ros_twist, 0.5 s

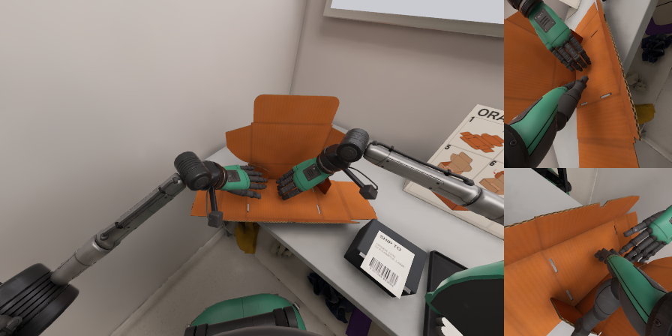R 437 -251 836, 40 -34 -85, -12 90 -41, 96, tips 14 -36 106, 21 130 107, 4 130 108, -13 131 104, -31 125 84. L 444 -15 829, 28 13 -95, -24 97 6, 29, tips 56 -104 74, 27 -142 99, 5 -154 102, -17 -145 97, -40 -124 84. Base. Head -9 40. Camera 142 -13 1279, 66 -12 -74, -15 -99 2

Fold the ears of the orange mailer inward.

right_twist: {linear: {x: 0.000, y: 0.000, z: 0.000}, angular: {x: 0.00, y: 0.00, z: 0.00}}
right_gripper: {position: 0.096}
right_thumb: {thumb_x: 0.000, thumb_y: 0.000, thumb_z: 0.000}
right_index: {index_x: 0.000, index_y: 0.000, index_z: 0.000}
right_middle: {middle_x: 0.000, middle_y: 0.000, middle_z: 0.000}
right_ring: {ring_x: 0.000, ring_y: 0.000, ring_z: 0.000}
right_little: {little_x: 0.000, little_y: 0.000, little_z: 0.000}
left_twist: {linear: {x: -0.007, y: 0.016, z: 0.062}, angular: {x: -0.05, y: 0.32, z: -0.29}}
left_gripper: {position: 0.029}
left_thumb: {thumb_x: 0.000, thumb_y: 0.000, thumb_z: 0.000}
left_index: {index_x: -0.001, index_y: 0.004, index_z: 0.004}
left_middle: {middle_x: 0.000, middle_y: 0.000, middle_z: 0.000}
left_ring: {ring_x: 0.001, ring_y: 0.000, ring_z: 0.003}
left_little: {little_x: 0.002, little_y: 0.003, little_z: 0.001}
cmd_vel: {linear: {x: 0.000, y: 0.000}, angular: {z: 0.000}}
head: {pan: 0.00, tilt: 0.00}
